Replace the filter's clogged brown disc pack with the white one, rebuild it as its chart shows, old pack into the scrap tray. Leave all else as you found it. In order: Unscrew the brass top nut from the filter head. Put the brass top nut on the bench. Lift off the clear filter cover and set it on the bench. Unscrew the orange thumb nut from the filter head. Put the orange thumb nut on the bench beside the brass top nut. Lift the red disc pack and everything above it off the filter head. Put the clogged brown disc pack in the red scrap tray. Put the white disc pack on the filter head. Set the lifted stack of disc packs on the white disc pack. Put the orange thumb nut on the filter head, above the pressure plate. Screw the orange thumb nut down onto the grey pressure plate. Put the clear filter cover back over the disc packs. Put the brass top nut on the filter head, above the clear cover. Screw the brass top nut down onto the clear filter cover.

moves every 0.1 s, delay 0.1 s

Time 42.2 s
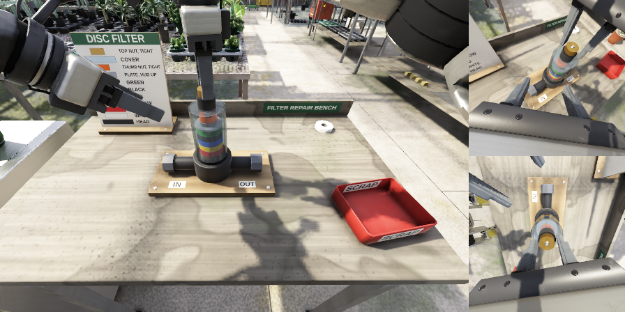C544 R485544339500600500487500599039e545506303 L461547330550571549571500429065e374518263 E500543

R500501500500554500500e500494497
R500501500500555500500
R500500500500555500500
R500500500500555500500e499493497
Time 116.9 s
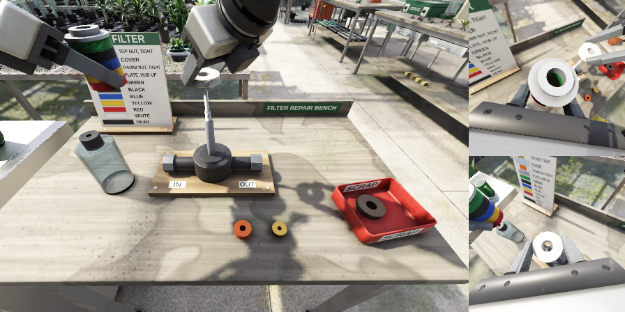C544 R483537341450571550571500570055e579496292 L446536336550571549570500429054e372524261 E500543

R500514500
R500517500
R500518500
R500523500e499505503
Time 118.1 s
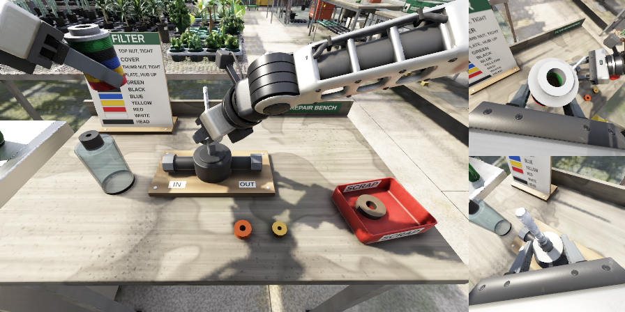C544 R483571341450571550571500570055e578509300 L446536336550571549570500429054e372524261 E500543

R501523500e498515505
R500517500e499511504
R500511500e499508503
R500506500e500504501
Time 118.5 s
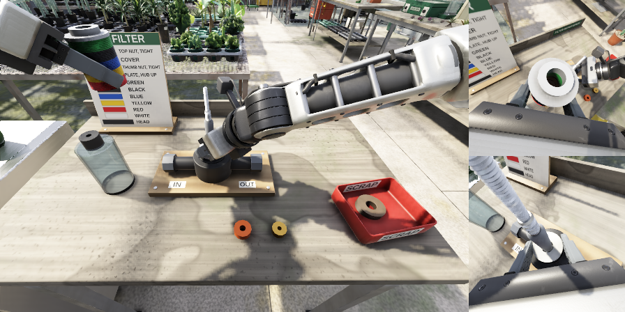C544 R483580341450571550571500570055e577516302 L446536336550571549570500429054e372524261 E500543

hold
hold
hold
hold
R500500500500500500521
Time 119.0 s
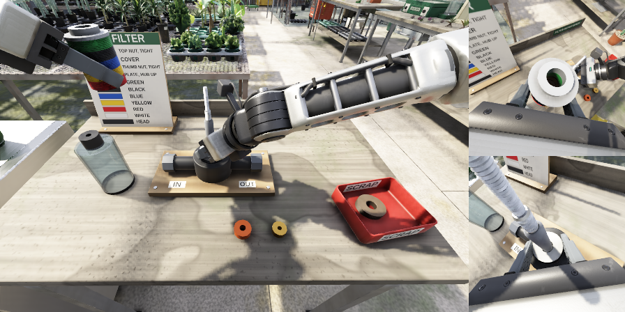C544 R483581341450571550571500570055e577516302 L446536336550571549570500429054e372524261 E500543

hold
hold
hold
R505498495
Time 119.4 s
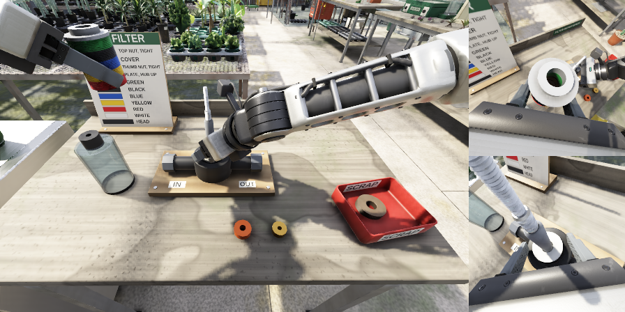C544 R483581341450571550571500570076e577516302 L446536336550571549570500429054e372524261 E500543

R514494486
R520492481499498499500 L506498500
R519492479497493497500 L517495502
R515496480496488495496 L527493504
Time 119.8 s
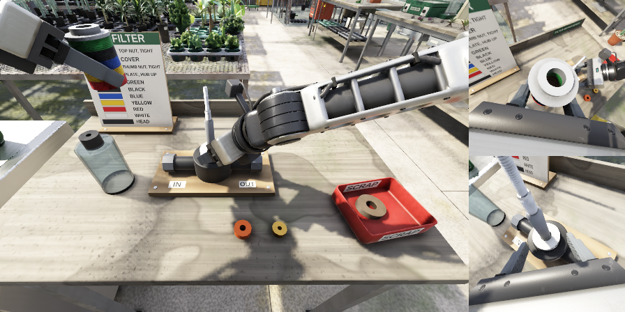C544 R488579336450572549570500571076e583515300 L447535337550571549570500429054e373524262 E500543

R512498482495486493500 L533492505e514484523
R509500483494485493497 L537492505
R507501483495484493500 L538493504
R507503483496483492500 L538495505
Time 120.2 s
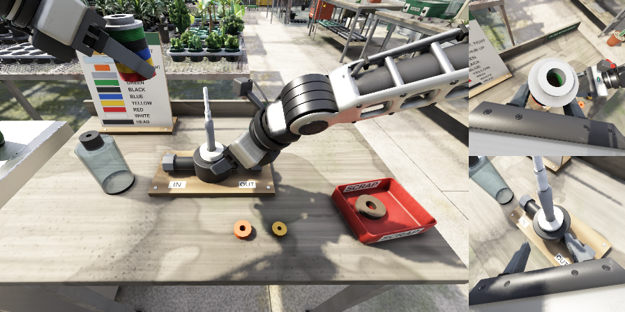C544 R493578328449579533554500584069e587507295 L461532338550571549571500429054e379518272 E500543

R507503483496483491500 L538496505
R506504483496484491495e498499500 L537501505e523487522
R506505482497484491500 L536507504
R505506482498484491500 L528511503
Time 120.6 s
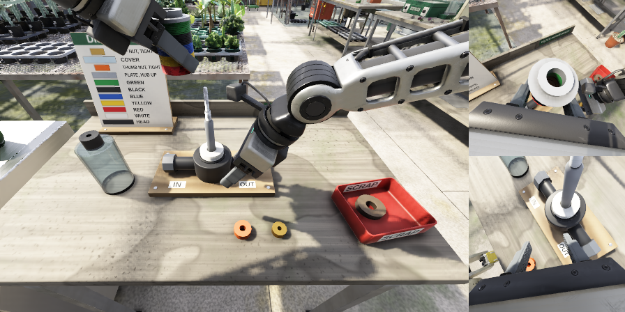C544 R496579320453587516532500595064e587506294 L478531340550571549571500429054e388512283 E500543

R505507483498484491500 L515516502
R504507484499484490495 L505517501
R504507484500484490500 L500516500
R504508484500484491500 L499517499
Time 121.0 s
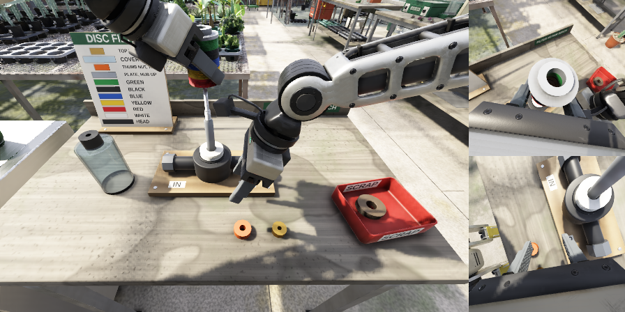C544 R498582312464593503508500600059e585507295 L487538341550571549570500429054e393512288 E500543

R504509485500484491500 L500520499
R503509486501484491500e485495505 L500525500
R503509487502484491500 L500531500
R503510488503484491497 L500534500e498512502
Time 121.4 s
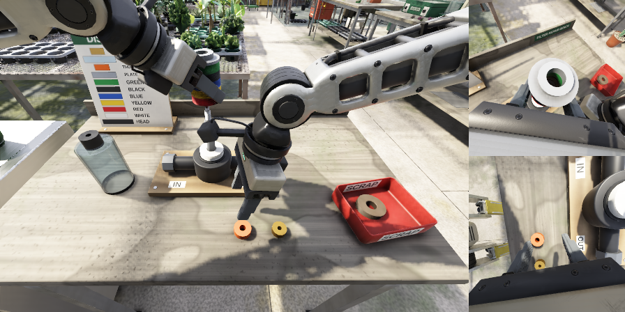C544 R500585306477597496483500599059e579506298 L487547341550571549570500429054e392516288 E500543

R502512489503484491500 L500534500e499512502
R502512490503484491500 L499534500e499513502
R502513492504485492500 L499535500
R502513495504487494500 L500532500
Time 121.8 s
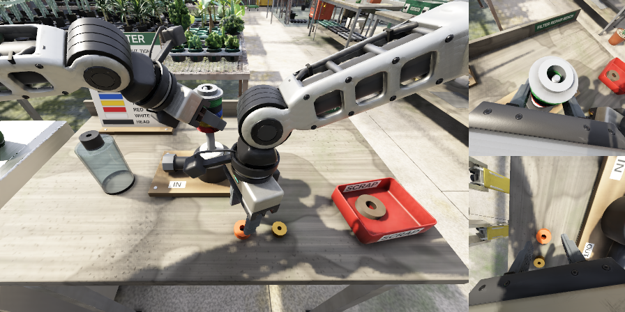C544 R501590301492600497459500591056e571505301 L486563341550571549571500429054e391522289 E500543

R502513497502491496500 L500527500
R501509499501495497500 L501520500
R500504500 L501514500
L500509500
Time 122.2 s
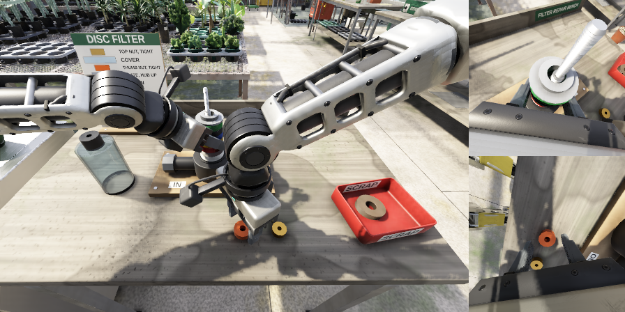C544 R502596299500600500446500584056e565507302 L486575341550571549571500429054e391529290 E500543

hold
hold
hold
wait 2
R499506500 L500502500499500501522
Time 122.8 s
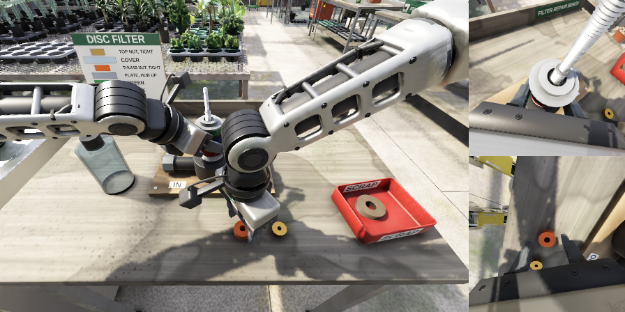C544 R502596299500600500446500584056e565507302 L486577341550571550570500429054e391530290 E500543

R498511500
R499512501
R500510501
R500506500
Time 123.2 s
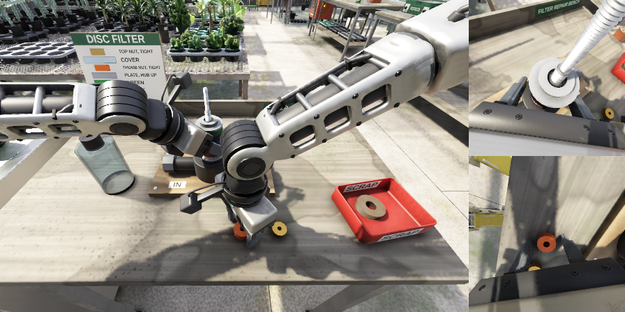C544 R501600299500600500446500584056e564509303 L486577341550571549570500429076e391530290 E500543

hold
hold
R500500500500500500468
hold
hold
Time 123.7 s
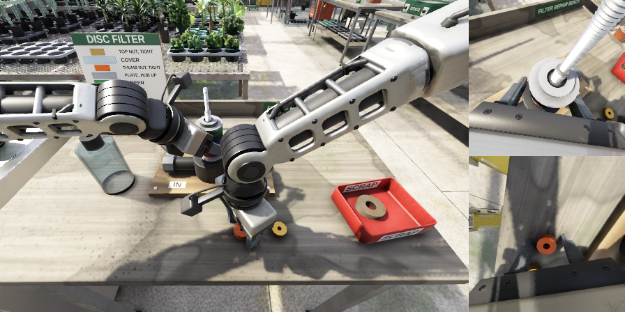C544 R501601299500600500446500584044e563510304 L486577341550571549570500429076e391530290 E500543

hold
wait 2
L492496492
R500498500500499500500 L483491484
R500487500500496500500 L475486479
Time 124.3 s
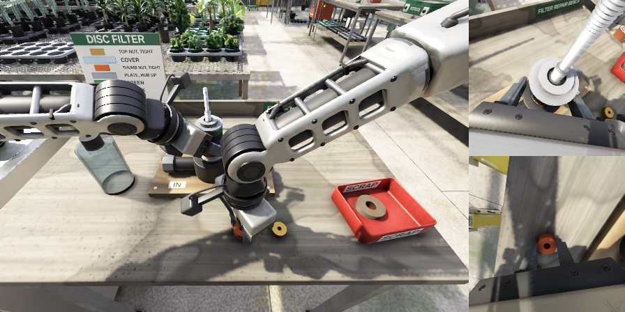C544 R501601299500600500446500584033e563510304 L485577340550571549570500429076e390530289 E500543

R500474501500492500500e507485493 L469483477500500500496
R498462504500489500500e509481490 L463480482
R496455506500487500500e510482490 L459478490500500500493
R495453511500485500500e508485491 L458478496
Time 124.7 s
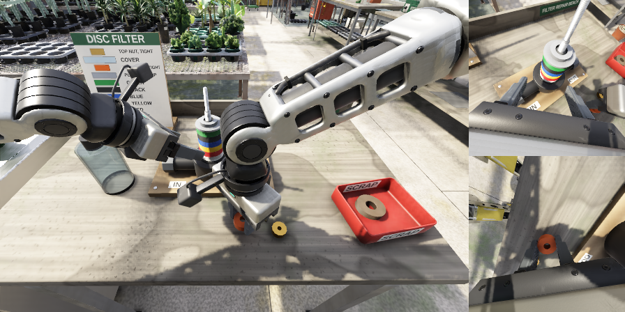C544 R501591300500600500437500578033e566504301 L471569331550571549571500429076e378528275 E500543

R494453515500485500500e505488493 L458479499500500500497
R493454518500485500500e501490494 L457481502
R491456520500485500500e496491496 L457482504
R490458523500485500500e491493498 L456483505
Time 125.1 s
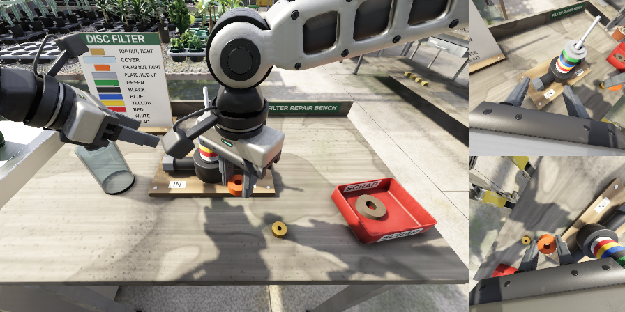C544 R498570306500600500421500561033e569498298 L453560330550571550571500429066e370529257 E500543

R489460526500485500500e487494499 L456486506
R488461528501485500500 L458495507
R487463530501485500500 L462504507
R486466532500485500500 L476512505
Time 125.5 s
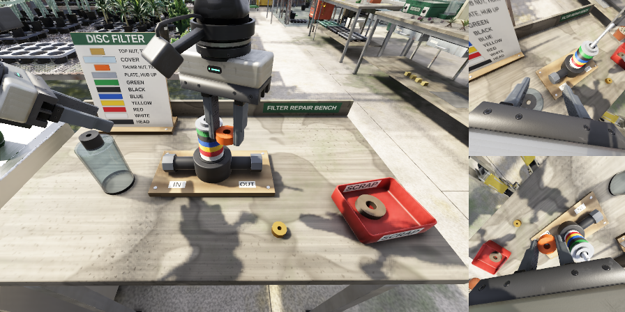C544 R494551318500600500409500542033e563496297 L433554333550571549571500429066e368531247 E500543

R485469534500486500500 L490517503
R485476536501486500500e464501501 L497512501
R485485535501487500500e463504500 L499504500
R490499525501491500500e475507502
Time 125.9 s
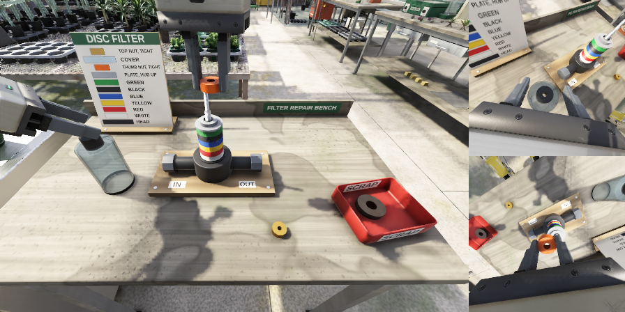C544 R487537332500600499402500520033e549496298 L427559335550571550571500429066e367533244 E500543

R495512514501496500500e491508503
R498511506
hold
hold
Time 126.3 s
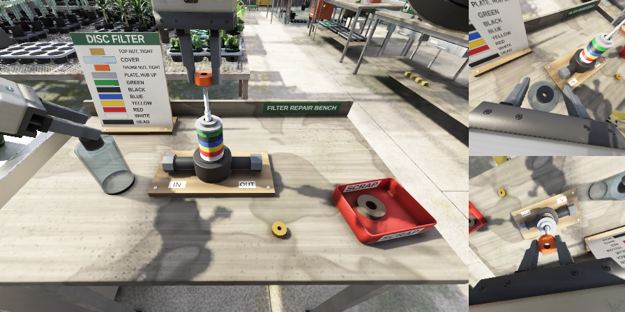C544 R484539340500600500401500512033e542499299 L427560334550571550571500429066e367533244 E500543

hold
hold
R500506499 L501509501
R500513499 L502517501
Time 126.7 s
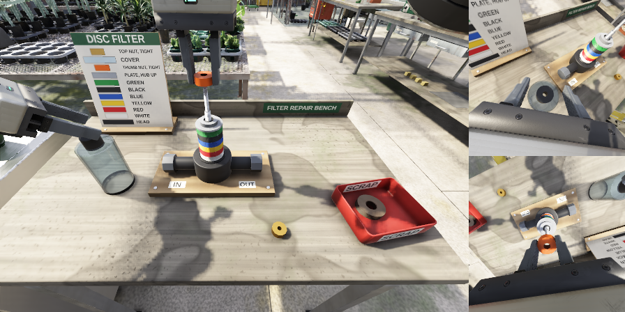C544 R484540339500600500401500512033e543499299 L427560335550571550571500429066e367533244 E500543

R500516500 L501518501
R500517500500499500500 L500514500500500500462
R500521499 L500507500
R501523500 L500502500
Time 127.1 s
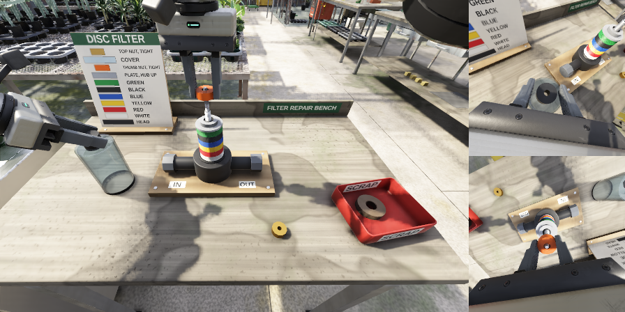C544 R484547339500600500401500511033e545502301 L427567335550571550570500429035e367534244 E500543

R500520500e504506503
R500516500e502504502
R500512500e502504502
R500510500e502504502 L500502500500500500490
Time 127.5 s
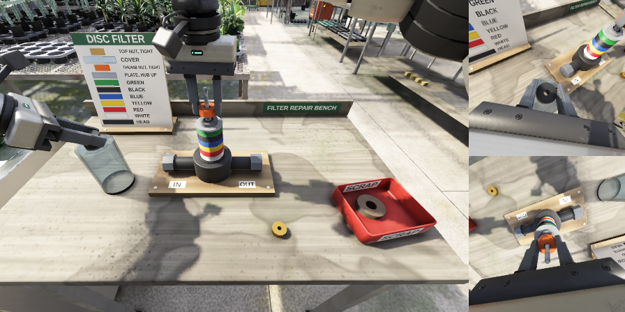C544 R485556339500600500401500511033e547505303 L427567335550571550570500429035e367534243 E500543

Re501502501
hold
R500501500
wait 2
R500501500500522500500
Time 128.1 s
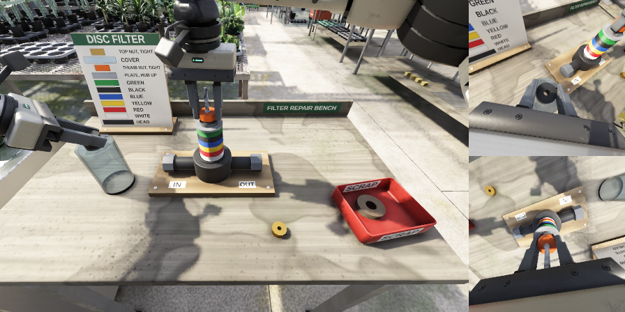C544 R484558339500600500401500511033e547506303 L427567335550571550570501429035e367534243 E500543

R500501500500543500500e499494497
R501501500500550500500
R501501500500551500500e499492496
R501501500500552500500
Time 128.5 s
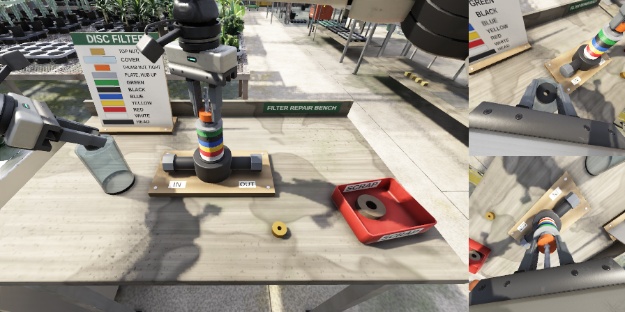C544 R484557339500600500419500558033e547504302 L427567335550571550570500429035e367534243 E500543

R501501500500552500500e498492496
R501501500500551500500
R501501499500551500500e498492496
R502501499500552500500
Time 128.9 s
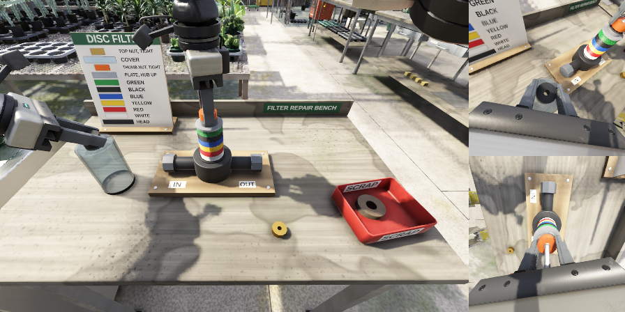C544 R484557339500600500483500598033e545501301 L427567335550571550570500429035e367534243 E500543

R502501499500552500500e498491495
R502501498500551500500
R501501498500551500500e497491494
R501501498499551500500
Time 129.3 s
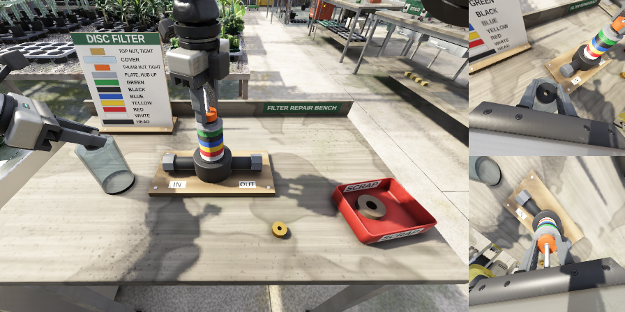C544 R484557340500600501557500582033e544498299 L427567335550571550570500429035e367534243 E500543

R501501498499551500500
R501501498499551500500
R501501497499552500500
R500501497499552500500e501500500
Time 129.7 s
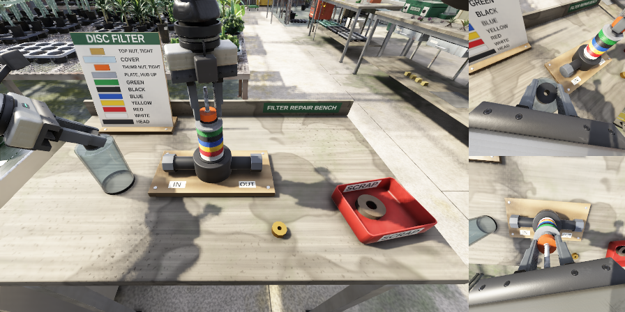C544 R484557340500600500598500519033e542495297 L427567335550571550570500429035e367534243 E500543

R500501497499551500500
R500501497499551500500e502501501
R500501497499551500500e503502502
R499501497499551500500
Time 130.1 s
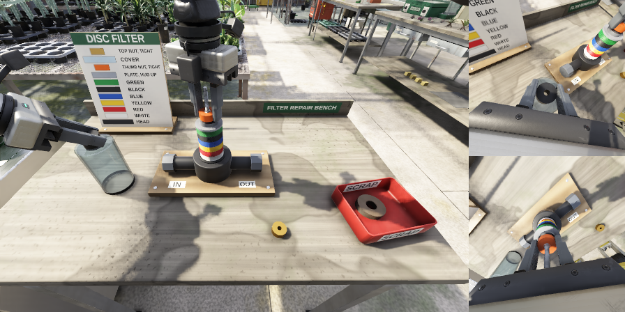C544 R485558340500600500583500445033e542495297 L427567335550571550570500429035e367534243 E500543

R499501498500551500500e501500500
R499501498500551501500
R499501498500548501500
R499501498500530500500
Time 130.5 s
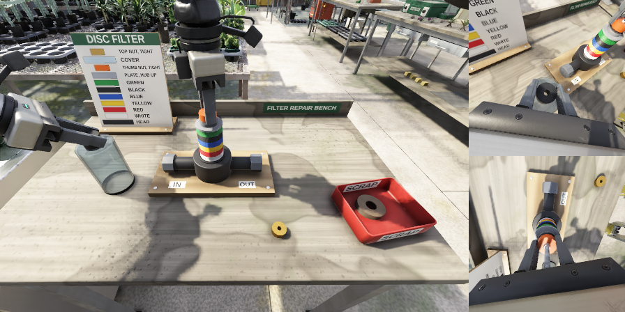C544 R485558340500600500521500402033e542495297 L427567335550571550570501429035e367534243 E500543

hold
hold
hold
R500500500
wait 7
R499500500500477500513
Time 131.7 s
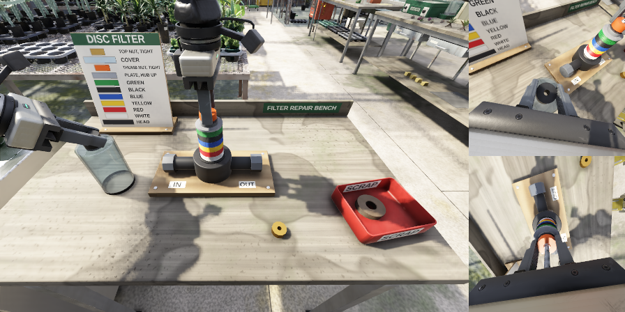C544 R485558340500600500495500400033e542494296 L427567335550571550570501429035e367534243 E500543

R499501499500454500500
R499501499500446501500e505508506
R500500500500445500500
R500500500500445500500
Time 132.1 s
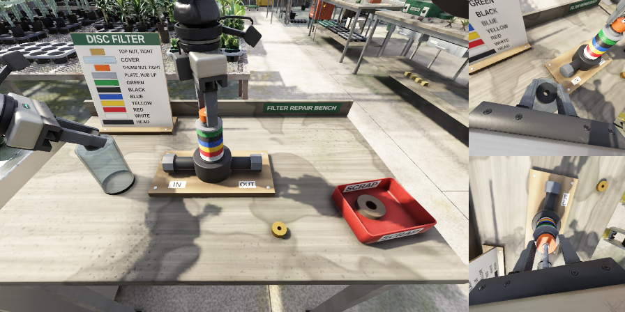C544 R484558339500600500548500412046e544497298 L427567335550571550570501429035e367534243 E500543

R500500501500446500500e503508505
R500500501500446500500
R499500500500445500500
R500501500500445500500e502507504 L499502500499500500500
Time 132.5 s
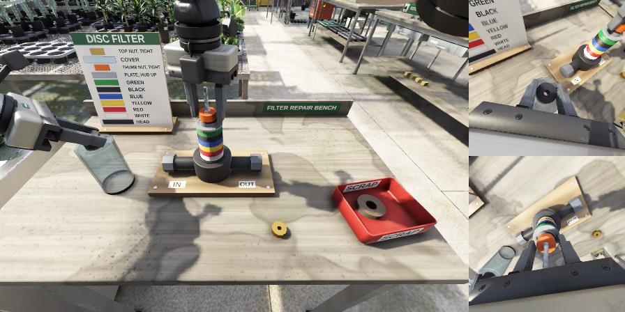C544 R484558339500600500597500476046e545501301 L427567335550571550570500429035e367534243 E500543

R500501500500445500500
R500500500500446500500
R500500501500446500500e501506503 L500502500
R500500501500445500500
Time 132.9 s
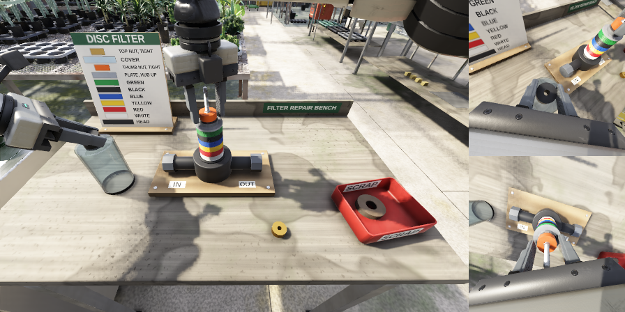C544 R484558339500600500583500556046e547505303 L427567335550571550570500429035e367534243 E500543

R499500500500445500500
R500501501500446500500e501506502
R500500501501446500500
R500500500501445500500
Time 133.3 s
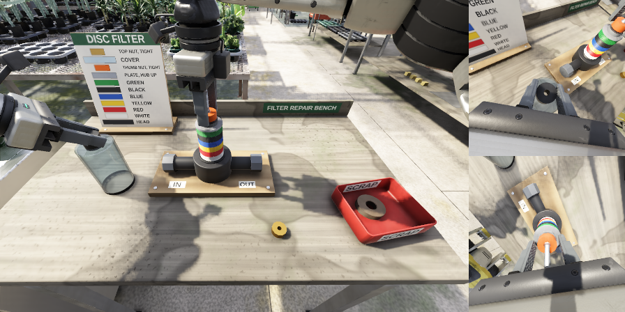C544 R484558339500600500513500599046e547508304 L427567335550571550570500429035e367534243 E500543

R500501500500445500500e501505502
R500500500500445500500
R499500500500445500500
R500500501500445500500e499505502
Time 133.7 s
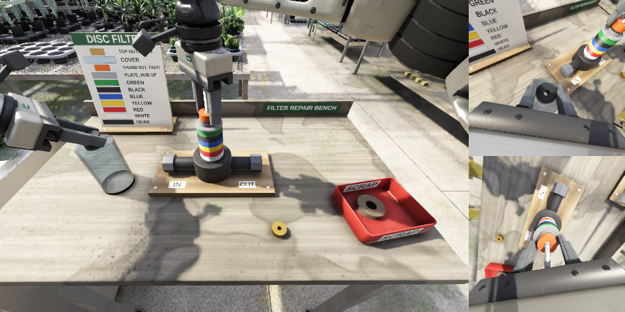C544 R485558339500600500435500576046e548510305 L427567335550571550570500429035e367534243 E500543

R499500500500446500500
R499500500501446500500
R500501500500445500500e500504501
R501500501500445500500
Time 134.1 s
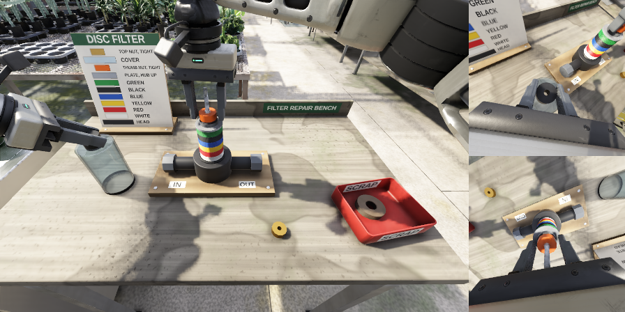C544 R484558339500600500400500503046e548513306 L427567335550571550570500429035e367534243 E500543

R500500501500453500479
R500501500500492500500
R499500500500533500500e499495499
R500500500500551500500
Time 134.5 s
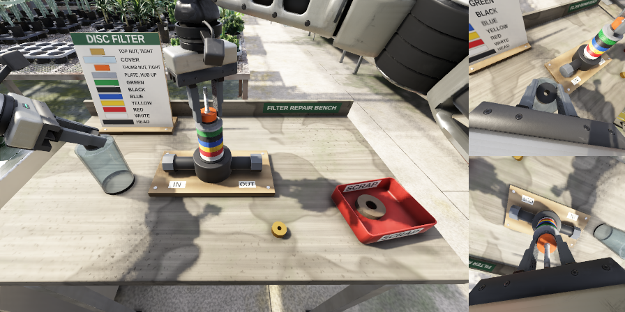C544 R484558339500600500412500452035e548515306 L427567335550571550570500429035e367534243 E500543

R500500500500555500500
R500500500500555499500e498493498
R500500500500555499500
R500500500500555500500
